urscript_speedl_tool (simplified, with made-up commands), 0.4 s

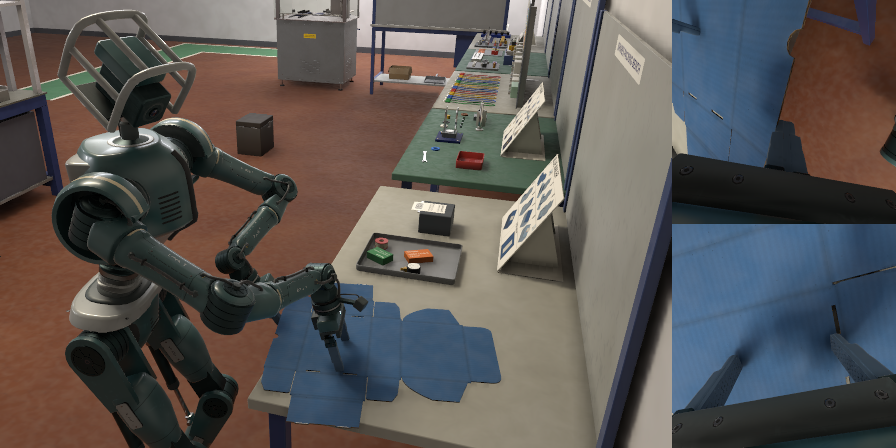R 26 886 1183, 26 96 -3, -12 0 -99, 109. L -140 906 1341, 57 82 -6, -81 58 7, 0. Base. Camera 903, 1 42 91, 100 -1 0

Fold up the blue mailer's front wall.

right: speedl(in_tool([0.000, 0.000, 0.000, 0.00, 0.00, 0.00]), a=5)
right: rq_move(0)
left: speedl(in_tool([0.002, -0.073, -0.046, -0.30, 0.00, 0.01]), a=5)
left: rq_move(255)
set_base([0.000, 0.000, 0.000])
